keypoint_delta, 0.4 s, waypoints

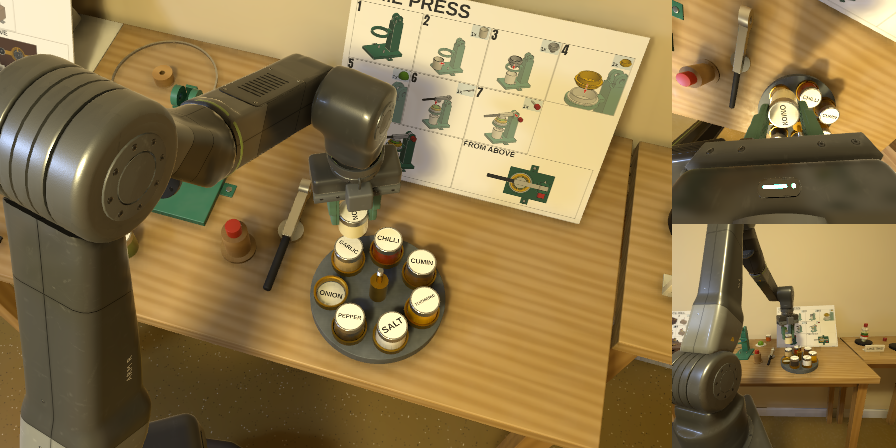R 22 822 490, 0 100 0, 99 0 15, 41. Base. Camera 957, 0 87 50, 100 0 0

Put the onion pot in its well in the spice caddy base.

R471519433512499497486500502 B500500500
